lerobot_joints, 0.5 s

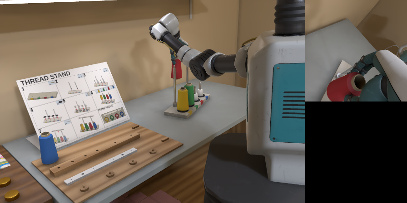R joints 62 50 50 -9 -100 58, 398 -746 238, 1 1 -100, -23 -97 -1, 39, tips 15 19 124, 24 73 125, 6 73 125, -10 43 56, -22 42 50. Torso joints 332. Base. Camera 111 609 523, 28 -90 -34, -96 -28 -5
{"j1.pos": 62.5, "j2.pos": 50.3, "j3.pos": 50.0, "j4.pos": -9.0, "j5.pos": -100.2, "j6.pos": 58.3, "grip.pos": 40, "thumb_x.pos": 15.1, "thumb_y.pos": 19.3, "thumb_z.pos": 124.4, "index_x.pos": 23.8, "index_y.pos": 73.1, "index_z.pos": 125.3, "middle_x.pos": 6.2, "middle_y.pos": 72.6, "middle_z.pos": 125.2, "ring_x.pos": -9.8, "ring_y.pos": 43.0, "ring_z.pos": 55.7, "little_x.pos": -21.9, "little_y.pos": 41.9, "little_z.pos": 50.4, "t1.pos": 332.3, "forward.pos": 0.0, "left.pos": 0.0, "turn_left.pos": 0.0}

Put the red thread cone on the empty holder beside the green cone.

{"j1.pos": 45.9, "j2.pos": 61.5, "j3.pos": 56.7, "j4.pos": 4.8, "j5.pos": -106.2, "j6.pos": 74.1, "grip.pos": 25, "thumb_x.pos": 16.0, "thumb_y.pos": 37.1, "thumb_z.pos": 120.6, "index_x.pos": 22.6, "index_y.pos": 63.4, "index_z.pos": 123.5, "middle_x.pos": 6.1, "middle_y.pos": 63.0, "middle_z.pos": 122.5, "ring_x.pos": -9.9, "ring_y.pos": 43.2, "ring_z.pos": 55.6, "little_x.pos": -21.2, "little_y.pos": 41.0, "little_z.pos": 51.1, "t1.pos": 332.3, "forward.pos": 0.0, "left.pos": -0.1, "turn_left.pos": 0.0}
